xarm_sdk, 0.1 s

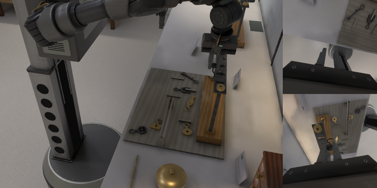R 642 -152 1082, -2 14 -99, -100 -8 0, 17. L 375 329 982, 0 0 -100, -1 -100 0, 24. Base. Camera 578 -1038 1647, -17 75 -64, 97 23 1
right.set_servo_cartesian([642.0, -152.3, 1082.3, 179.8, 8.1, -85.4])
right.set_gripper_position(132)
left.set_servo_cartesian([374.8, 329.2, 981.6, 180.0, -0.1, -0.4])
left.set_gripper_position(186)
base.move(0.0, 0.0, 0.0)

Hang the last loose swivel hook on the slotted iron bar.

right.set_servo_cartesian([651.4, -152.9, 1084.2, 180.4, 7.2, -87.8])
right.set_gripper_position(117)
left.set_servo_cartesian([374.8, 329.4, 981.7, 180.0, -0.1, -0.4])
base.move(0.1, 0.0, 0.0)
